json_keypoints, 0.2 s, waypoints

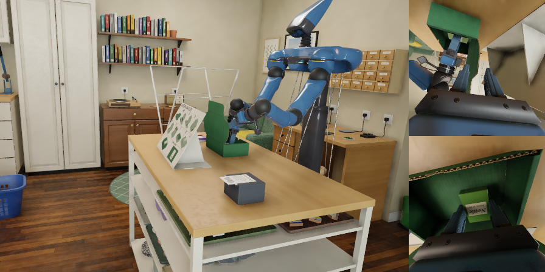R 602 131 887, 17 0 -99, 0 100 0, 53. L 663 301 1025, 16 -83 -53, 98 18 2, 36. Base. Camera 1389 1654 1309, -38 -90 -22, -93 38 5
{"right": {"points": [581.8, 131.1, 1005.0, 602.2, 94.3, 886.8, 602.4, 167.4, 886.7]}, "left": {"points": [643.2, 401.1, 1089.0, 690.4, 306.4, 1025.8, 635.4, 296.2, 1024.9]}, "base": [0.0, 0.0, 0.000]}

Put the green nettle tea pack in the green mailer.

{"right": {"points": [581.9, 129.3, 980.5, 602.6, 95.8, 862.2, 602.8, 163.2, 862.4]}, "left": {"points": [652.8, 407.0, 1088.2, 696.8, 307.1, 1031.0, 641.4, 300.1, 1027.8]}, "base": [0.5, -0.4, 0.000]}
